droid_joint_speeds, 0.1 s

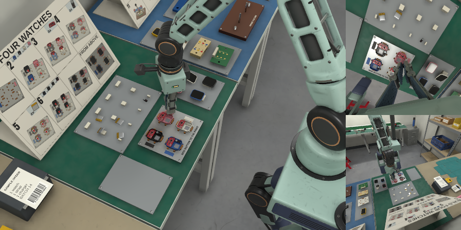R joints 24 35 21 116 -23 32 -29, 464 -49 61, 1 0 -100, 67 -74 1, 6. Torso joints 367. Base. Camera 114 636 1114, 26 -51 -82, -90 -44 0

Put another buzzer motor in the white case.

[-0.30, -0.27, -0.43, 0.52, 0.41, -0.37, 1.27, 0.97, 0.000, 0.000, 0.000, 0.00]
